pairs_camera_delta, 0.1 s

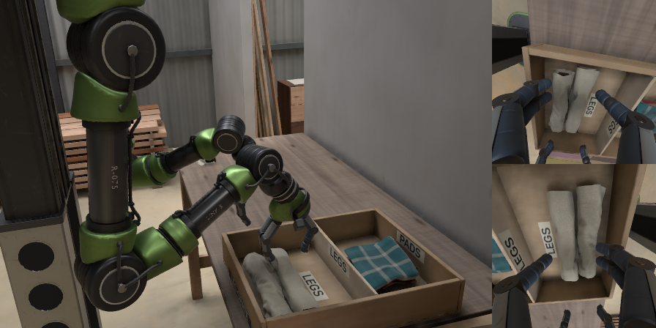R 93 192 1024, -1 90 44, -96 11 -24, 65, tips 0 -42 146, 12 40 147, -12 41 147. L 39 135 1180, 6 97 25, 95 -13 29, 66, tips 0 42 146, 12 -41 147, -12 -41 147. Base. Camera 685, -4 -94 -35

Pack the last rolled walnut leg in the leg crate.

R: position x=-1 y=-1 z=+2 rotation rx=-0.2 ry=+0.0 rz=-0.1 grip=+1 thumb thumb_x=+0 thumb_y=+0 thumb_z=+0 index index_x=+0 index_y=+0 index_z=+0 | L: position x=-1 y=-1 z=+2 rotation rx=-0.2 ry=+0.0 rz=+0.0 grip=+1 thumb thumb_x=+0 thumb_y=+0 thumb_z=+0 index index_x=+0 index_y=+0 index_z=+0 middle middle_x=+0 middle_y=+0 middle_z=+0 | base forward=+0 left=+20 turn_left=+0.0
